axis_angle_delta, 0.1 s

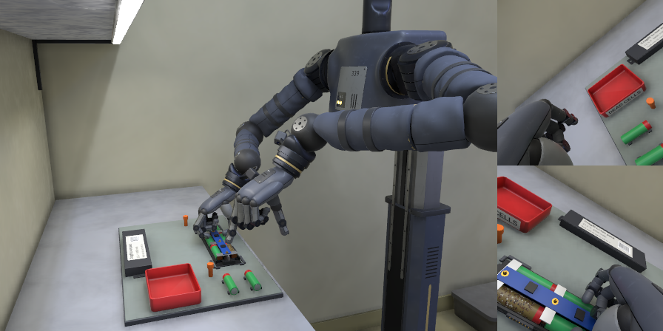R 472 -67 28, 0 18 -98, 100 -1 0, 18, tips 16 24 106, 17 71 107, 6 44 74, -10 40 66, -21 39 60. L 462 224 155, 0 0 -100, -100 1 0, 70, tips 15 12 123, 15 -101 125, 6 -43 74, -10 -40 66, -21 -39 60. Base. Camera 716 955 477, -30 -92 -23, -95 31 -1

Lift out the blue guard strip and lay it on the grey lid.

right position: 0.0 0.0 -0.1; gripper: 1.2; thumb: 0.1 0.4 0.0; index: 0.0 -0.4 0.0; middle: -0.1 0.0 0.0; ring: 0.0 0.0 0.0; little: 0.0 0.0 0.0
left gripper: 7.0; thumb: 0.0 0.0 0.0; index: 0.1 -0.4 -0.1; middle: 0.0 0.0 0.0; ring: 0.0 0.0 -0.1; little: 0.0 0.0 0.0
base: 0.0 0.0 0.0
